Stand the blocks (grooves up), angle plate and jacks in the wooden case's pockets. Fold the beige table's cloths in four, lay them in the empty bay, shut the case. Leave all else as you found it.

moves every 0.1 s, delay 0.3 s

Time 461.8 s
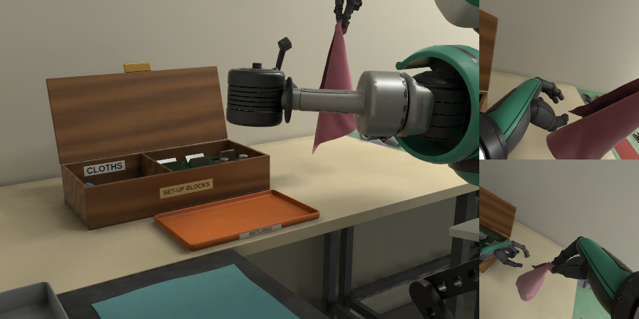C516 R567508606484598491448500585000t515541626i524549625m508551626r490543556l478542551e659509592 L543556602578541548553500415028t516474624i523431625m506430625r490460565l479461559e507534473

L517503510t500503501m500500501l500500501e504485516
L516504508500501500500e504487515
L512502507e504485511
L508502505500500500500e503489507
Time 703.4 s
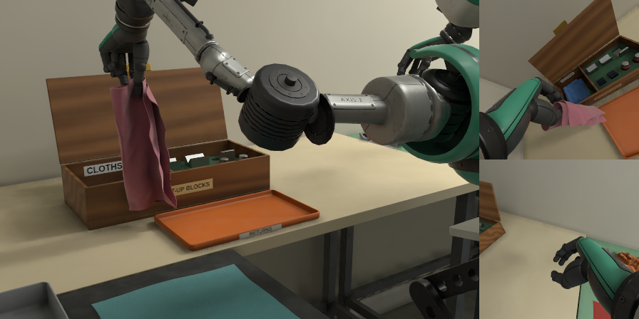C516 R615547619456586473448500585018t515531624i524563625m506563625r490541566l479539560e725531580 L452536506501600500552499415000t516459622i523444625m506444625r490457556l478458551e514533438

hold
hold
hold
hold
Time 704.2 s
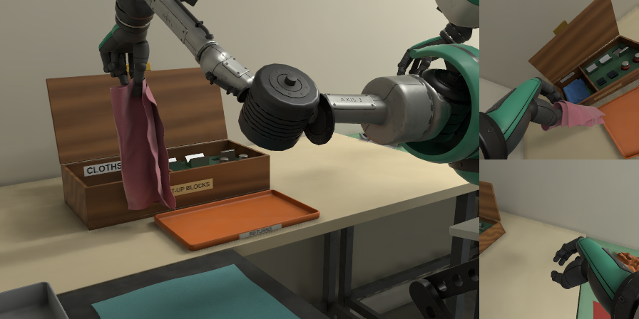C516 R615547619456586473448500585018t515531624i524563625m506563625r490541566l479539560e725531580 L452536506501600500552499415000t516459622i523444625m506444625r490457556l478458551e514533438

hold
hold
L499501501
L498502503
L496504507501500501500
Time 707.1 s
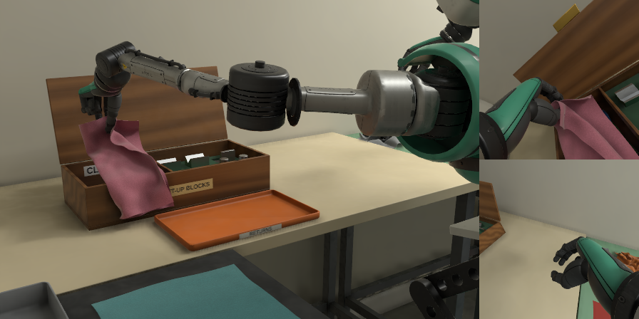C516 R615547619456586473448500585018t515531624i524563625m506563625r490541566l479539560e725531580 L427562547487597522550525417000t516459622i523444625m506444625r490457556l478458551e508532462

hold
hold
L500500500
hold
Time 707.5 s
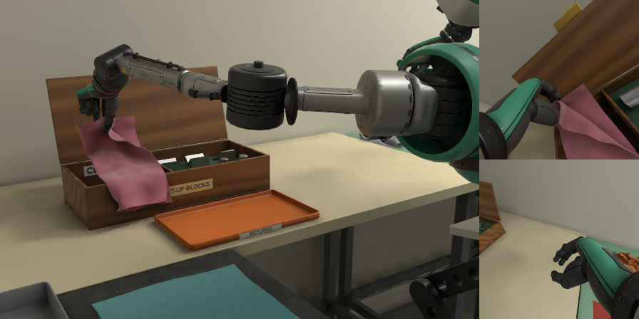C516 R615547619456586473448500585018t515531624i524563625m506563625r490541566l479539560e725531580 L425563549486596523550527418000t516459622i523444625m506444625r490457556l478458551e508533466

hold
hold
hold
hold
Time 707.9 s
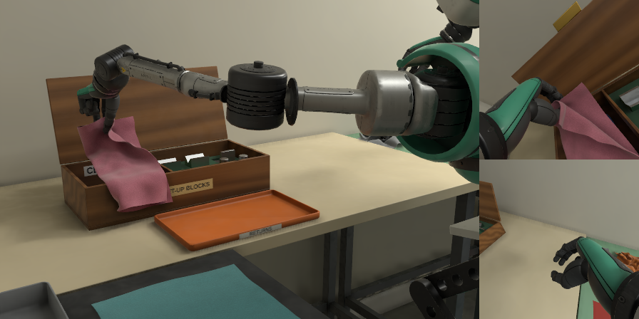C516 R615547619456586473448500585018t515531624i524563625m506563625r490541566l479539560e725531580 L425563549486596523550527418000t516459622i523444625m506444625r490457556l478458551e508533466

hold
hold
hold
L501501499
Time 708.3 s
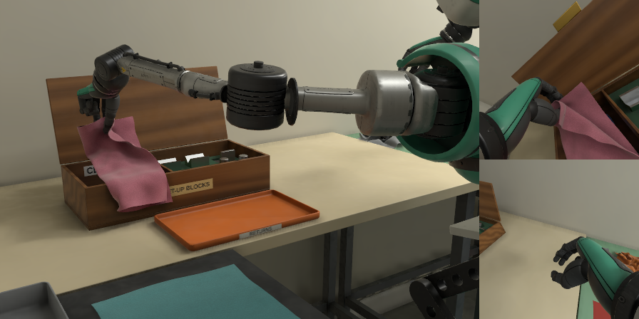C516 R615547619456586473448500585018t515531624i524563625m506563625r490541566l479539560e725531580 L425563549486596523550527418000t516459622i523444625m506444625r490457556l478458551e508533466

L501503499
L501507499
L500510499
L501515498
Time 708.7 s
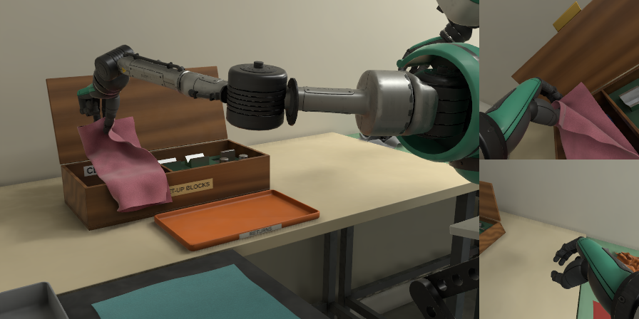C516 R615547619456586473448500585018t515531624i524563625m506563625r490541566l479539560e725531580 L425563549486596523550527418000t516459622i523444625m506444625r490457556l478458551e508533466

L501518498
L502519498
L501519498499499499500
L501519498
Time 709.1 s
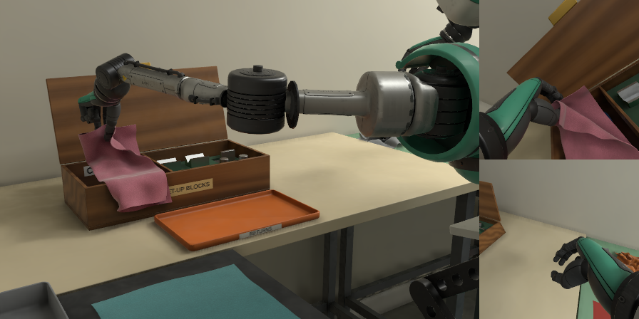C516 R615547619456586473448500585018t515531624i524563625m506563625r490541566l479539560e725531580 L426568549486596523550527418000t516459622i523444625m506444625r490457556l478458551e508534464

L502520499
L502520498
L502520498
L501520498
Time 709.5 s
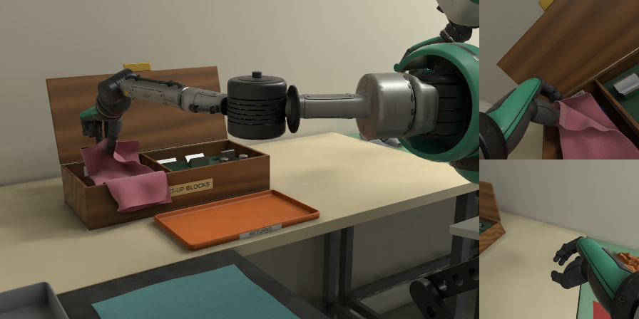C516 R615547619456586473448500585018t515531624i524563625m506563625r490541566l479539560e725531580 L426576548487597522551526418000t516459622i523444625m506444625r490457556l478458551e508537463

L501519499
L501519499
L501519499
L501516499
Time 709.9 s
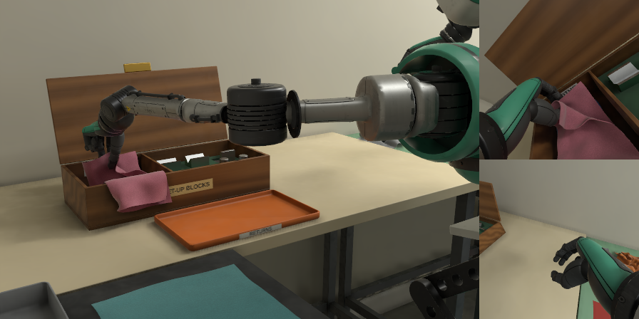C516 R615547619456586473448500585018t515531624i524563625m506563625r490541566l479539560e725531580 L427585548487597522551526418000t516459622i523444625m506444625r490457556l478458551e508539462

L501513499
L500509499
L500506499
hold
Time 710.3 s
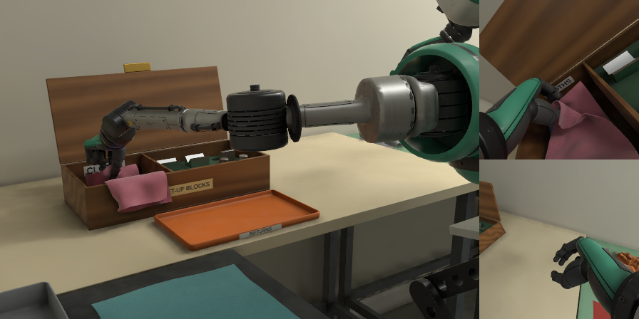C516 R615547619456586473448500585018t515531624i524563625m506563625r490541566l479539560e725531580 L427592547487597522551526418000t516459622i523444625m506444625r490457556l478458551e508542462

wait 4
Lt500493498i500504499m500503498r500501502l500501501
Lt499505501i501495500m501495500r500501504l501502505
Lt499514502i501489501m501489501r500502508
Lt499517502i500488501m500488501r500501505l501502507
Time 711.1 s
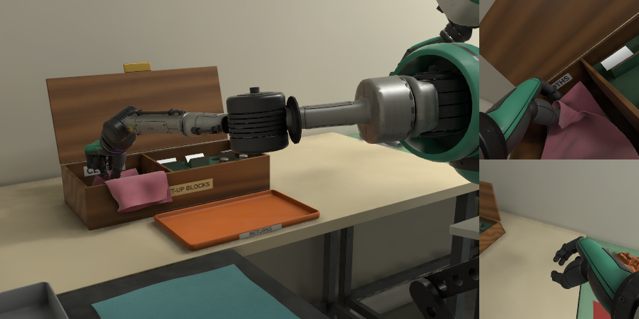C516 R615547619456586473448500585018t515531624i524563625m506563625r490541566l479539560e725531580 L427594547487597522551526418000t516459622i523444625m506444625r490457556l478458551e508543462

Lt499512501l500501504
Li500497500m500497500r500500502l500500503
Lt500501500r500500502
Lr500500502
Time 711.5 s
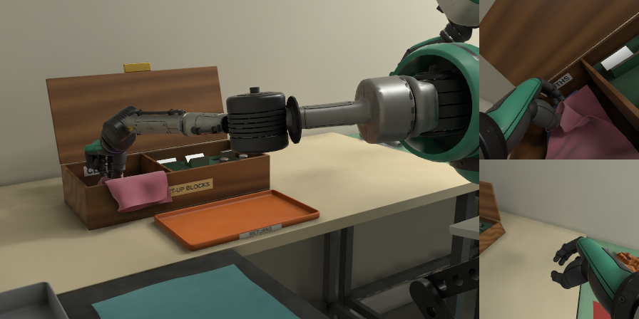C516 R615547619456586473448500585018t515531624i524563625m506563625r490541566l479539560e725531580 L427594547487597522551526418024t515472624i524433626m506433625r490459563l479461557e508543462

Lr500500502
hold
hold
hold
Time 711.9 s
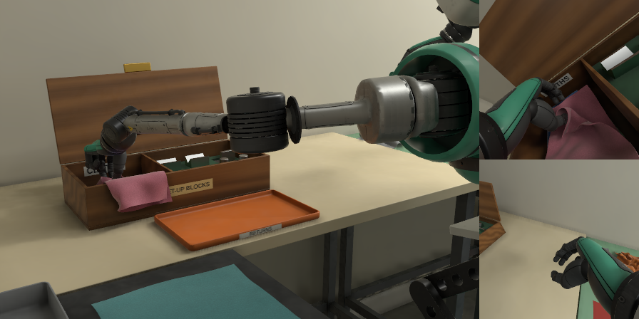C516 R615547619456586473448500585018t515531624i524563625m506563625r490541566l479539560e725531580 L427594547487597522551526418028t515475624i524432626m506431625r490459566l478461559e508543462

L500499501
L499499502500500501500
L499499502501500501500
L499499503502500501500
L499499503502500501500
L498498504502500502500
L498498504502500502500
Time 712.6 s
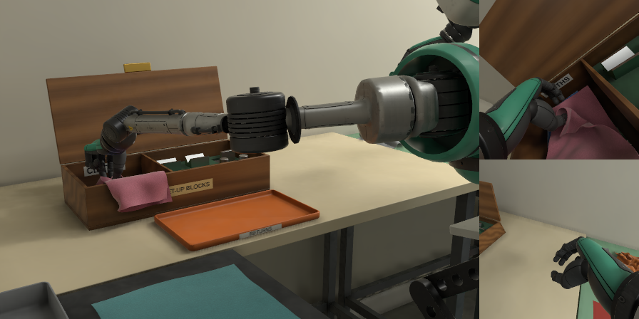C516 R615547619456586473448500585018t515531624i524563625m506563625r490541566l479539560e725531580 L427594548486596523551526418028t515475624i524432626m506431625r490459566l479461559e508543462

L499498504502500501500
L499499503502500501500
L500499502
hold
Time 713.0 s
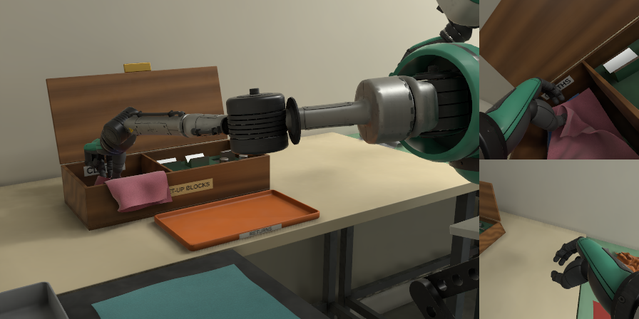C516 R615547619456586473448500585018t515531624i524563625m506563625r490541566l479539560e725531580 L426593549484595525550530419028t515475624i524432626m506431625r490459566l479461559e508543463

L500499500
hold
hold
hold
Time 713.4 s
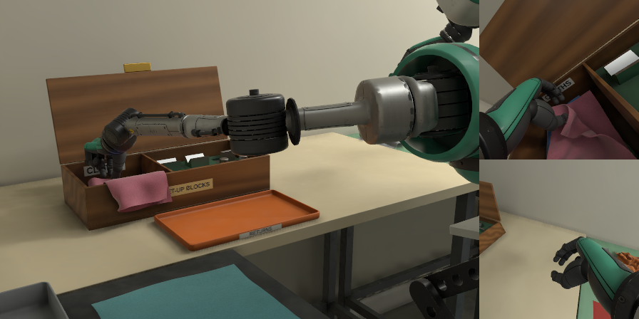C516 R615547619456586473448500585018t515531624i524563625m506563625r490541566l479539560e725531580 L426593550483595527550532419028t515475624i524432626m506431625r490459566l479461559e508544463

L501500500
L501500501501500500500
L502500501501500501500
L504500502501500501500
L505499503502500501500
L505499504e500496497
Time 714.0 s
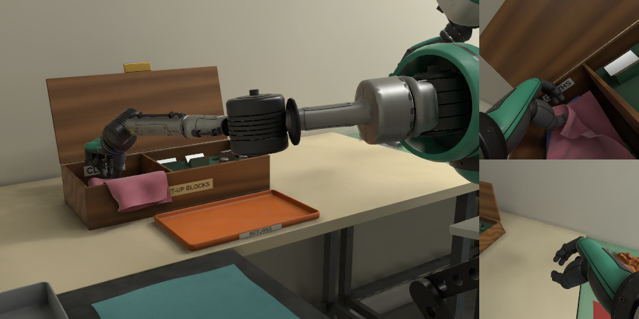C516 R615547619456586473448500585018t515531624i524563625m506563625r490541566l479539560e725531580 L426593551483595528550532419028t515475624i524432626m506431625r490459566l479461559e508544463

L505500504502500501500
L505499504
L505500503501500501500
L505499504501500501500
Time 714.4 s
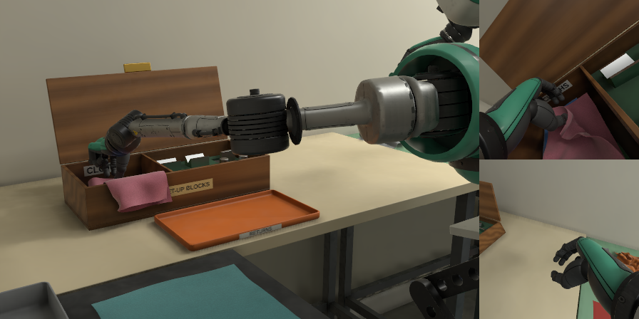C516 R615547619456586473448500585018t515531624i524563625m506563625r490541566l479539560e725531580 L428593552482594529549534420028t515475624i524432626m506431625r490459566l479461559e508543461

L505500504501500501500
L505499504
L505499503501500500500
L505499503502500500500
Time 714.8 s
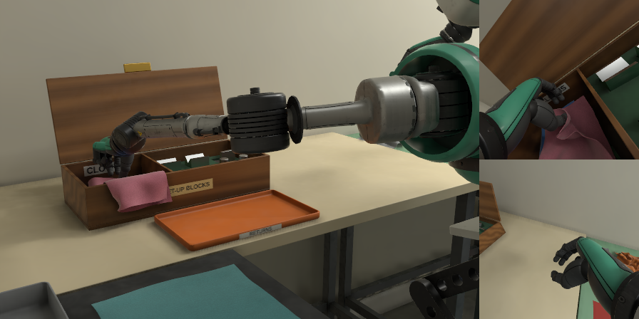C516 R615547619456586473448500585018t515531624i524563625m506563625r490541566l479539560e725531580 L430593553481593531549536421028t515475624i524432626m506431625r490459566l479461559e508543460

L505500503
L505500504501500501500
L505499504
L505499504
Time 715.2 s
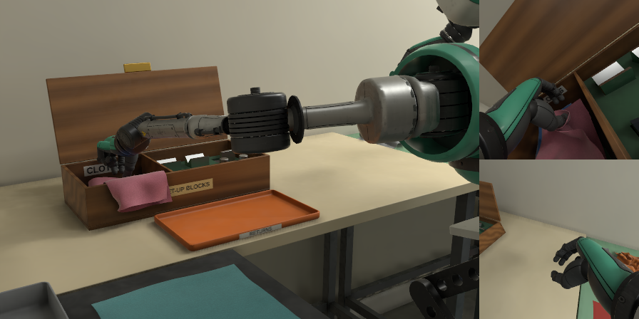C516 R615547619456586473448500585018t515531624i524563625m506563625r490541566l479539560e725531580 L432593555481592533549538421028t515475624i524432626m506431625r490459566l479461559e508542459

L505499503501500500500
L506500504
L505500503501500501500
L503499502
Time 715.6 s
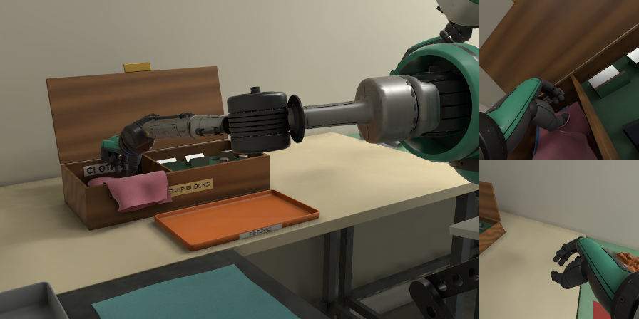C516 R615547619456586473448500585018t515531624i524563625m506563625r490541566l479539560e725531580 L434593556480592533548539422028t515475624i524432626m506431625r490459566l479461559e508542459

L501499501
hold
hold
L501500500t500499500i500502500m500502500
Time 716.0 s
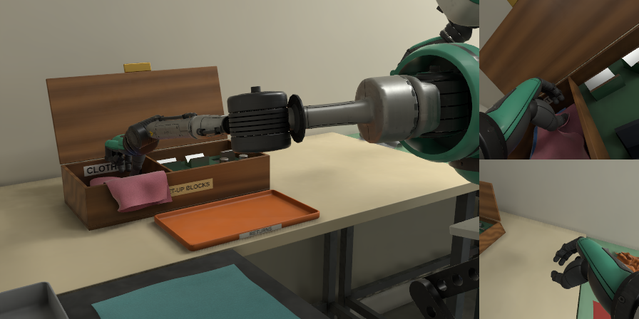C516 R615547619456586473448500585018t515531624i524563625m506563625r490541566l479539560e725531580 L435592558479591534548540422028t515475624i524432626m506431625r490459566l479461559e508542458

Lt500495500i500506500m500505500
Lm500505500
Lt500496500m500505500
L500500501501500501500t500497499i500503499m500502499
Lt500501500i500501500m500501500
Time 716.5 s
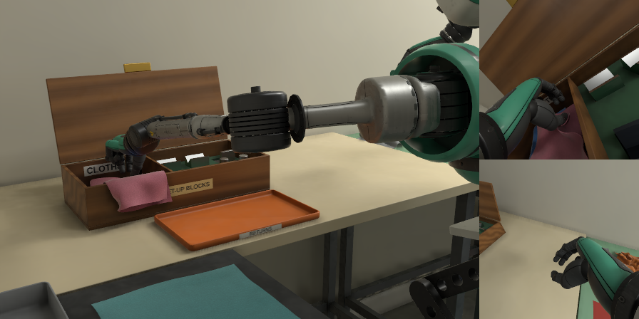C516 R615547619456586473448500585018t515531624i524563625m506563625r490541566l479539560e725531580 L435593558479592534548540422022t515472624i524435626m506434626r490459566l479461559e508542458

L501500502502500501500t500499500i500502500m500502500
L501500502502500501500t501493499i499504499m500504499r500500498l500500499
L501500502502500501500t500499500i500499500m500499500r500501500l501500500
L501501501502500501500m500499500
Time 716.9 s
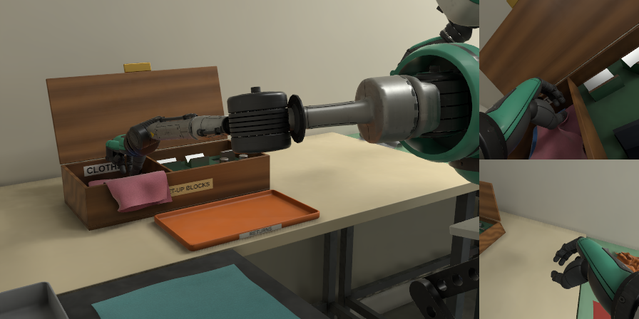C516 R615547619456586473448500585018t515531624i524563625m506563625r490541566l479539560e725531580 L435593558478591535548541422017t515470624i524438625m506437625r490459566l479461559e508542458

L501500501502500501500m500498501l500500501
L500500501502500501500
L500500502502500501500
L501500502502500502500
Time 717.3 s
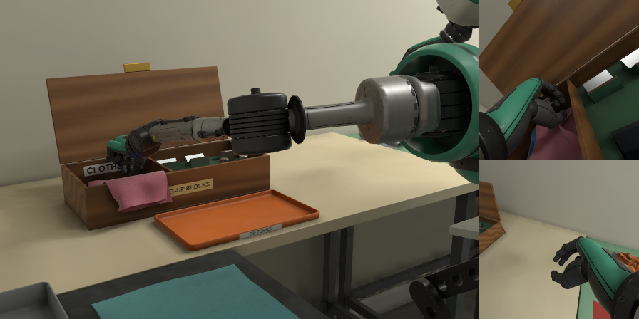C516 R615547619456586473448500585018t515531624i524563625m506563625r490541566l479539560e725531580 L436593559477590538547544424015t515468624i524438625m506438625r490460566l479461559e508542458

hold
L501500501
L500500500501500500500
hold
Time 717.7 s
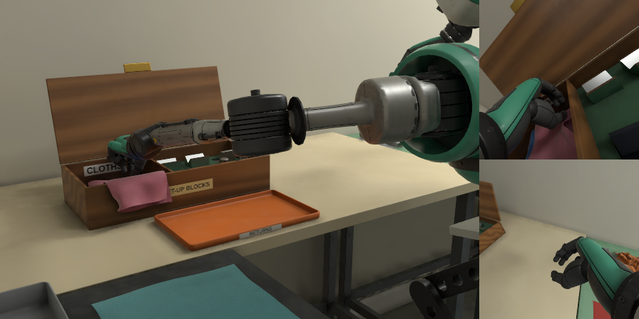C516 R615547619456586473448500585018t515531624i524563625m506563625r490541566l479539560e725531580 L436593560475588540546547425016t515469624i524438625m506438626r490460566l478461560e508543457

hold
hold
L500498500
L500496500
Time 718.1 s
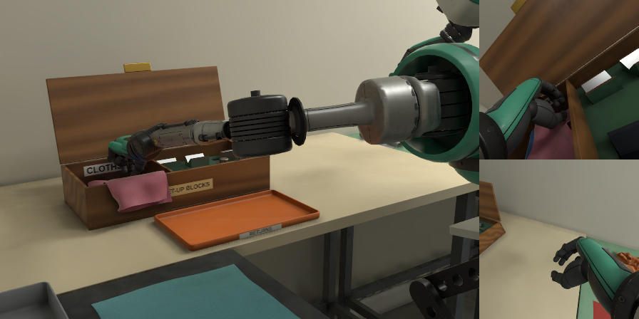C516 R615547619456586473448500585018t515531624i524563625m506563625r490541566l479539560e725531580 L436593560475588541546548425016t515469624i524438625m506438626r490460566l478461560e508543457

L500492500499500500500
L500488500
L500484499499500499500
L499482497499500499500
L497481494498500499500
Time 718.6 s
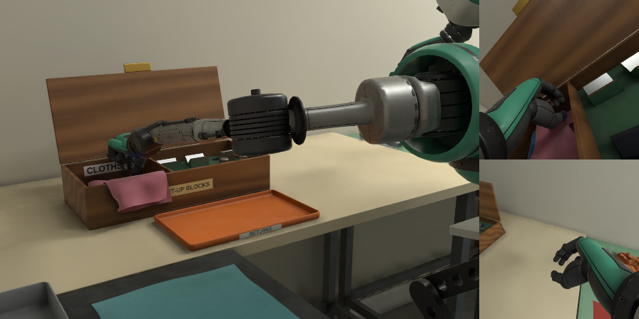C516 R615547619456586473448500585018t515531624i524563625m506563625r490541566l479539560e725531580 L436591560475588540546548425016t515469624i524438625m506438626r490460566l478461560e508543457

L496481492498500499500
L495482490498500498500
L494483488
L493484488498500499500
